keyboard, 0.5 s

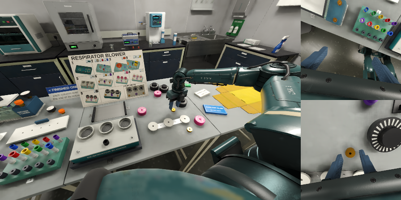R 147 438 440, 0 100 0, 90 0 45, 41. L -531 212 41, 0 100 0, 90 0 43, 110. Base. Head -26 41. Camera 477, 0 66 75, 100 0 0

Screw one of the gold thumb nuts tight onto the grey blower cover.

R> f21 s2
